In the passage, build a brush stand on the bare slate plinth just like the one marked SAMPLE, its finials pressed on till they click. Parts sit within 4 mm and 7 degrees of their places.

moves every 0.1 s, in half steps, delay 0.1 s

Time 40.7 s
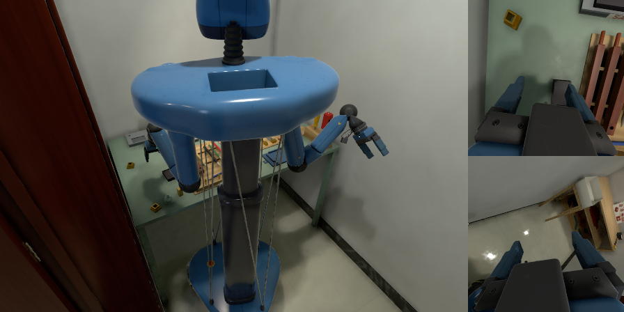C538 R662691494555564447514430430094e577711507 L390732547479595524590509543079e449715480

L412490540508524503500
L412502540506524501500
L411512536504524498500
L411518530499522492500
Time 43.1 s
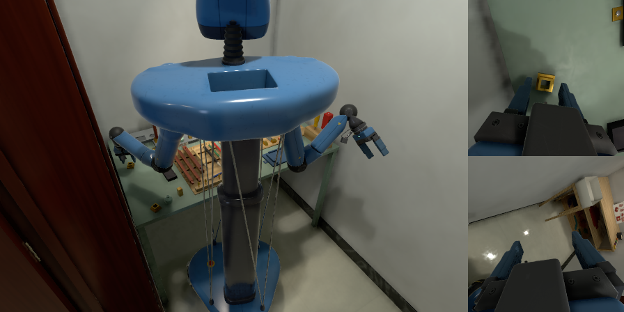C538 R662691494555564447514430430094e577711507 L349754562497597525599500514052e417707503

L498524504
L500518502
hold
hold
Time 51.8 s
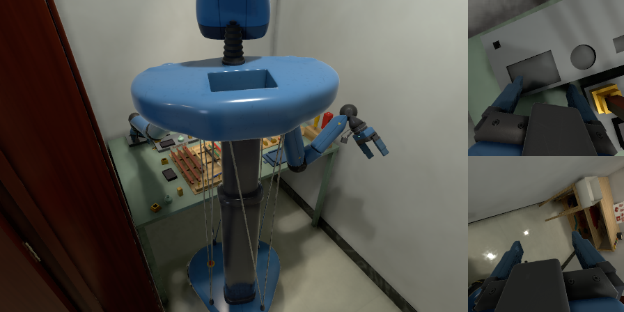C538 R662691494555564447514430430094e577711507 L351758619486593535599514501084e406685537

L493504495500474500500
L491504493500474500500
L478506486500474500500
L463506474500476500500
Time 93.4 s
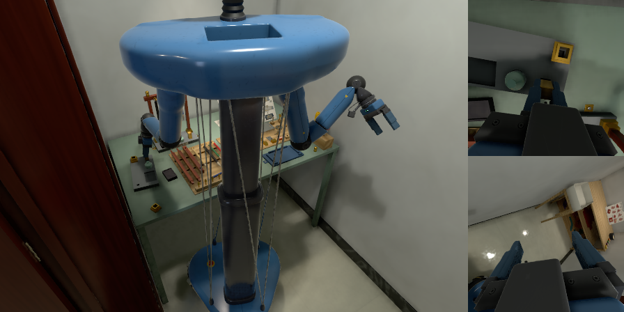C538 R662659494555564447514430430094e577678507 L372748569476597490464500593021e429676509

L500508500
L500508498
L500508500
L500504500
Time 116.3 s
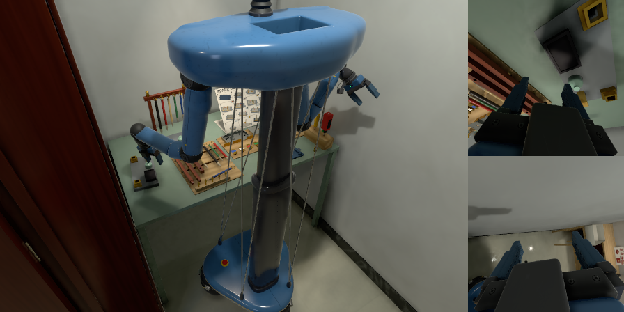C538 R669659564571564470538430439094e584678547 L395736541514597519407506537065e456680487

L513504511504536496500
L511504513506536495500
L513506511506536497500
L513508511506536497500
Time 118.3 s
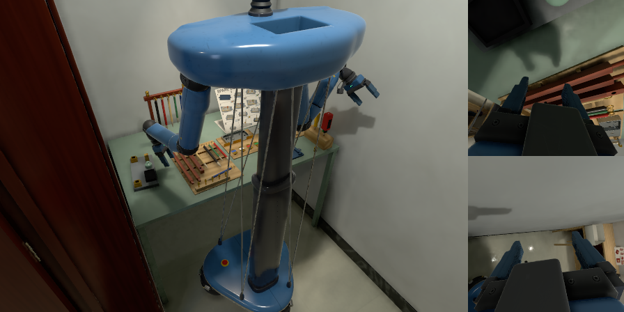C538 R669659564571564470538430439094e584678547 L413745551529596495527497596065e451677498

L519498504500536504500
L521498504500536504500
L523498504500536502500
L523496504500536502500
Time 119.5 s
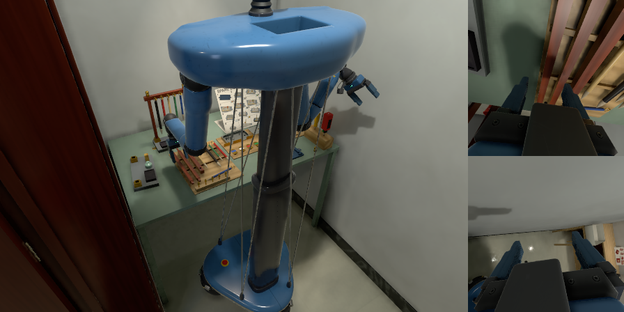C538 R669659564571564470538430439094e584678547 L426744553513597477586500551065e459679498

hold
hold
hold
L500500500500500500469
L498502500
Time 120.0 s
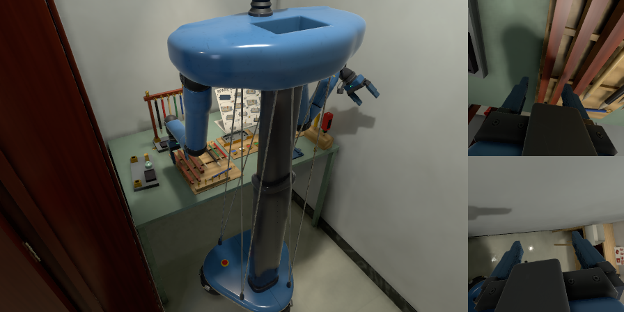C538 R669659564571564470538430439094e584678547 L426746552513597477586500550065e459679497

L498506500
L500508500
L500510498
L500514498502500500500
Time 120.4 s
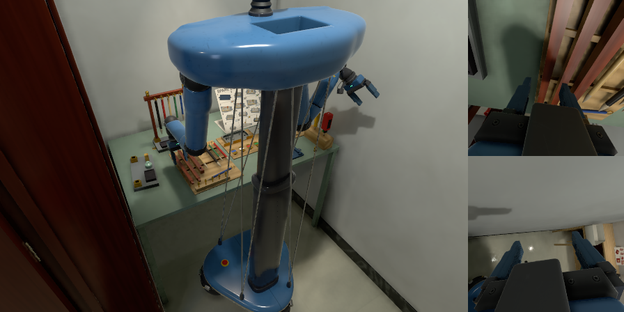C538 R669659564571564470538430439094e584678547 L426747552513597477586500550048e459679498

L502520498
L504528496
L504532496
L502530496
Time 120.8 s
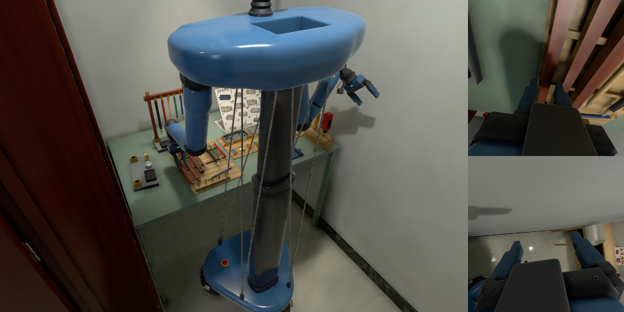C538 R669659564571564470538430439094e584678547 L427753552513597478586500550034e459679498

L500524498
L500516498
L502508500
L502502500
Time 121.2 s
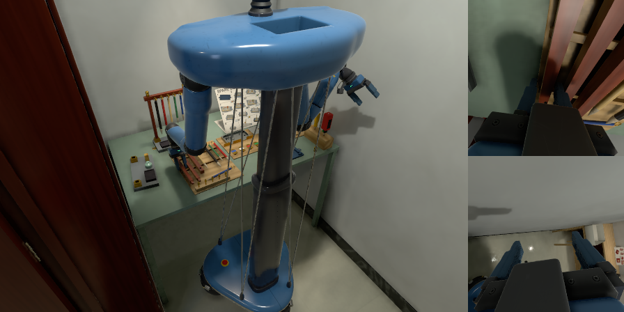C538 R669659564571564470538430439094e584678547 L427757551513597478586500550034e459679498

hold
hold
L500500500500500500466
hold
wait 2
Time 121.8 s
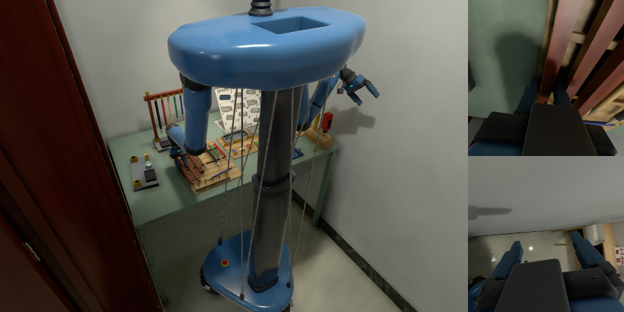C538 R669659564571564470538430439094e584678547 L427757551513597478586500550023e459679498

hold
hold
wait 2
L500494498
L500488498
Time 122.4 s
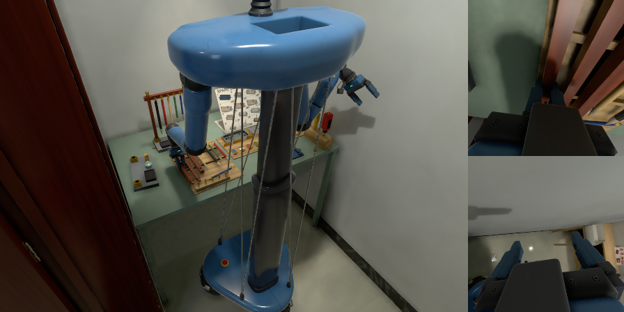C538 R669659564571564470538430439094e584678547 L427757551513597478586500550017e459679498

L500476500
L500460500
L479452510505500506500
L443452528514500515500
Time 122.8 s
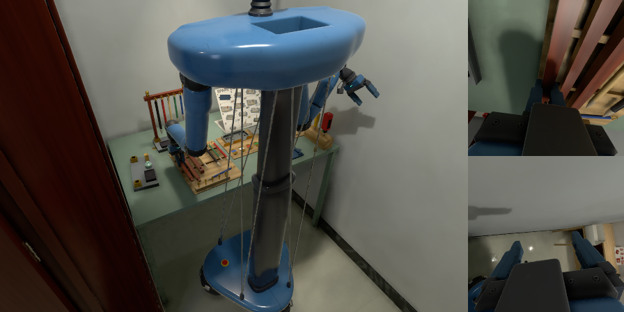C538 R669659564571564470538430439094e584678547 L425749552511597480586500550017e460679497

L418452539522500522500
L408452540525502525500
L408452538527502527500
L409448534527502525500
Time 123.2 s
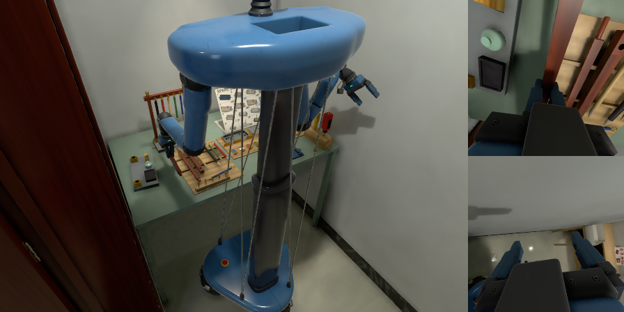C538 R669659564571564470538430439094e584678547 L406739561494600498586507550017e457679497

L410444528527502525500
L412440524527502525500
L414438521529502523500
L417438517530502521500
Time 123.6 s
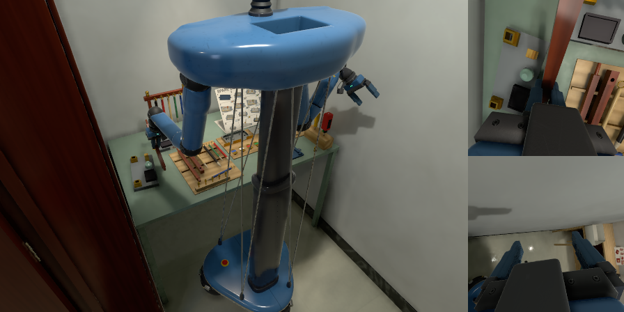C538 R669659564571564470538430439094e584678547 L386726566476595519585511551017e454678497

L423438514532502519500
L431440512534504514500
L439442509534506512500
L447448508533506508500
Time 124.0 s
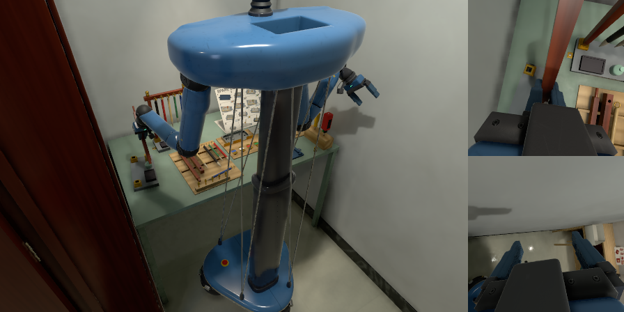C538 R669659564571564470538430439094e584678547 L370713569467584543586508551017e451678494

L453456509535506504500
L457462511536506502500
L459466511536508502500
L459470509534508502500
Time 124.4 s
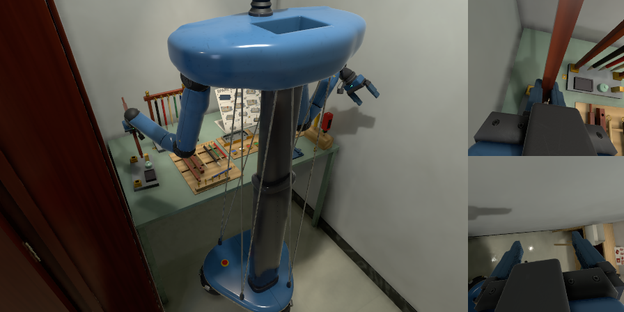C538 R669659564571564470538430439094e584678547 L360704572468569565588497547017e447677493

L455478509534508500500
L449486510536508500500
L445502508532506501500
L446530506526504499500
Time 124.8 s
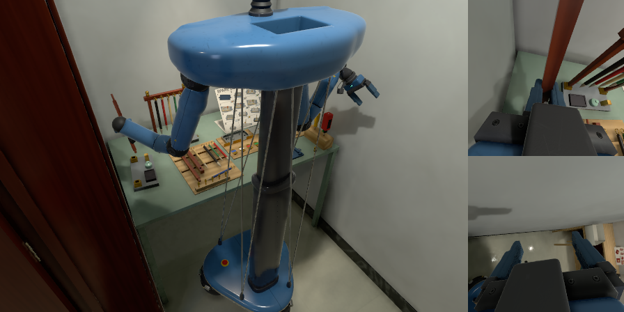C538 R669659564571564470538430439094e584678547 L349701574472549582591486539017e439675493

L460546502518502500500
L484546500
L500532500502500500500
L504512500
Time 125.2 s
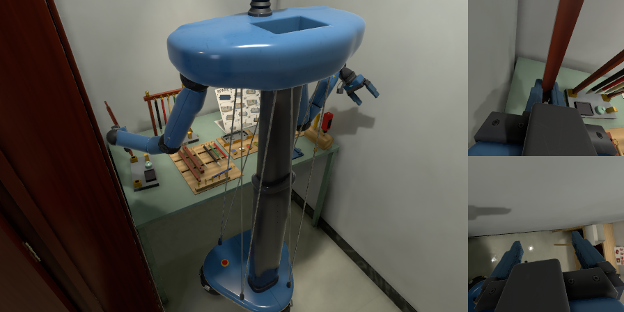C538 R668658564571564470538430439094e584678547 L344710574473542587591482537017e433672493

hold
hold
hold
hold
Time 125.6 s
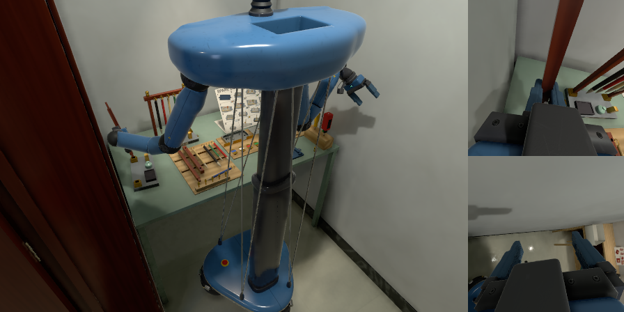C538 R669659564571564470538430439094e584678547 L344711574473542587591483537017e433672493

hold
L500500502
hold
hold
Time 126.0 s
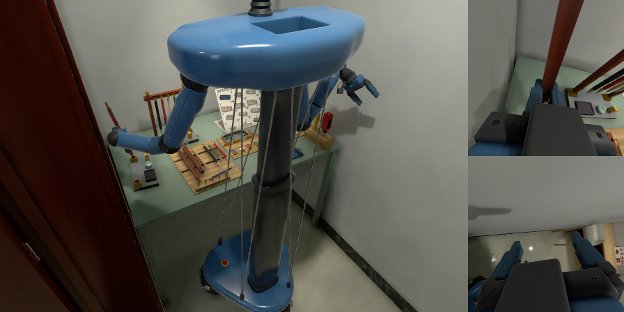C538 R669659564571564470538430439094e584678547 L344711574473542587591482537017e433672494

hold
L502504500
L502512500
L506516497
L510516497
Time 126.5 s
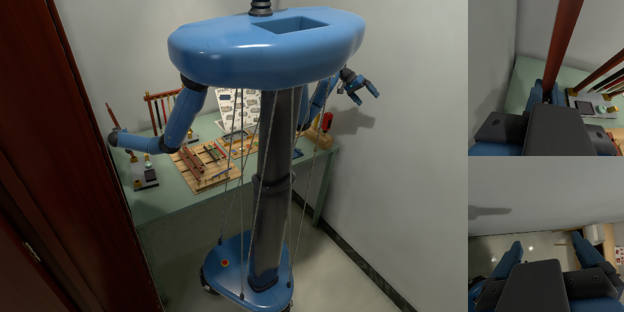C538 R669659564571564470538430439094e584678547 L344713574473542587591482537017e433672494

L510516495
L510514495500502502500
L510512495500502502500
L508510497502500504500
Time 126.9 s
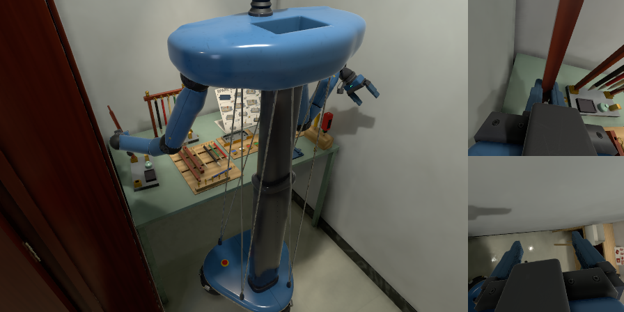C538 R669659564571564470538430439094e584678547 L346716573473541587592483536017e435673493

L504508498503500506500
L502508498503500506500
L496510502
L490512505
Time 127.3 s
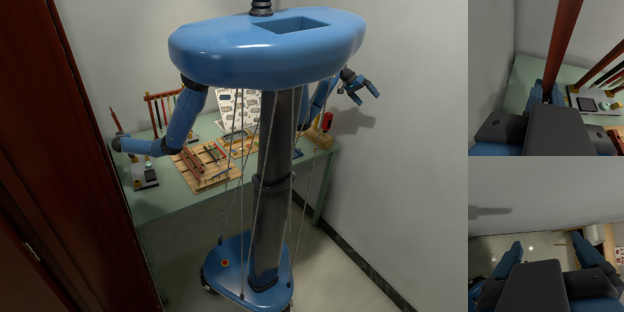C538 R669659564570564470538430439094e584678547 L347717573472539588592485536017e435673493

L485504508
L490502505500500502500
L508502495503500512500
L525500487508500521500
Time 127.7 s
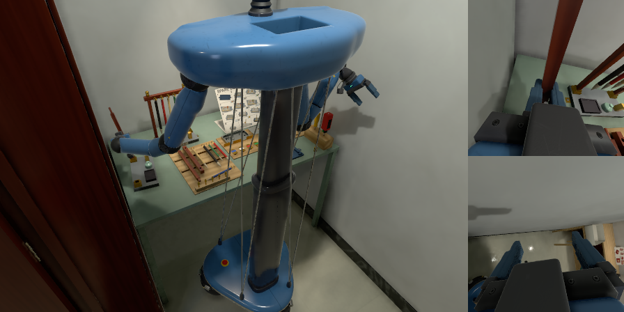C538 R669659564571564470538430439094e584678547 L346718574472538588592486536017e434673493

L534502484511498525500
L534508484509500523500
L523512489506500515500
L508512495
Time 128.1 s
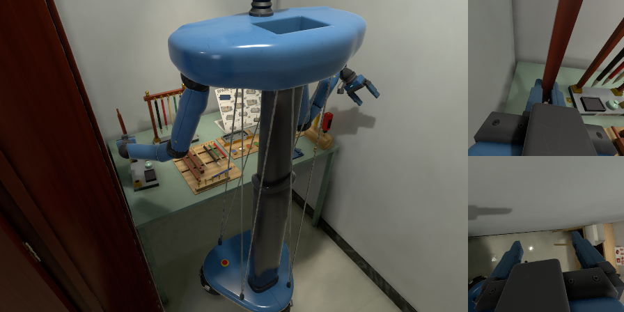C538 R669659564571564470538430439094e584678547 L353719571466526590593500536017e443677489

L502512498
L500512498
L500508500
hold
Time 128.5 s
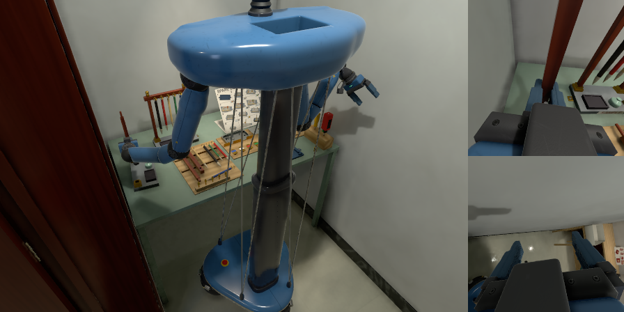C538 R669659564571564470538430439094e584678547 L353721570465525590593500536017e442676490

hold
hold
hold
L500502498500500500511
hold
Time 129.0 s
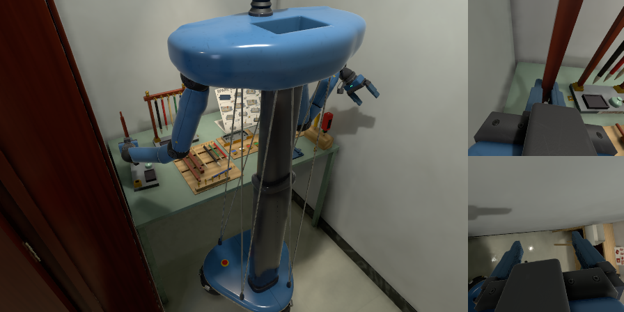C538 R669659564571564470538430439094e584678547 L353721571465525590593500536017e442676490

hold
hold
L500498500
L505496489
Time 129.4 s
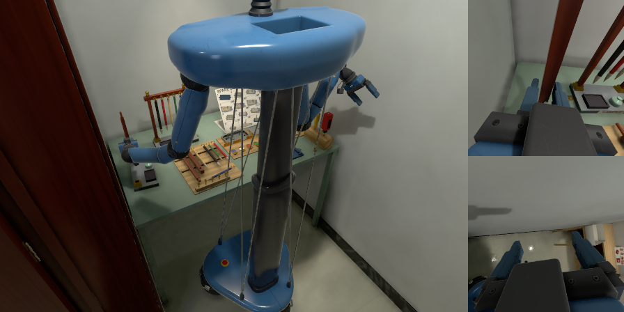C538 R669659564571564470538430439094e584678547 L353722570465525590593500536028e442676490

L510492477
L514488466
L519488456498502498500
L530490440490504497500
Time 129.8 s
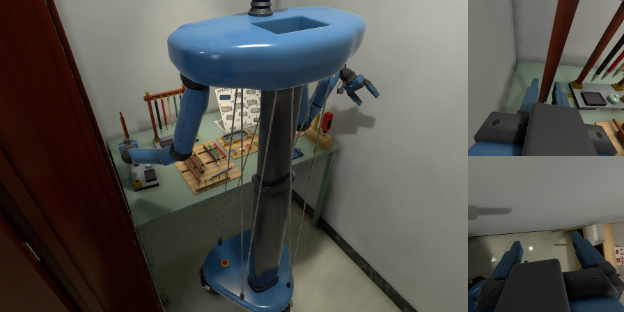C538 R669659564571564470538430439094e584678547 L355720565465526590593500536028e448679486

L541492433481504494500
L545502449475504491500
L539512470470504487500
L534520484466504488500
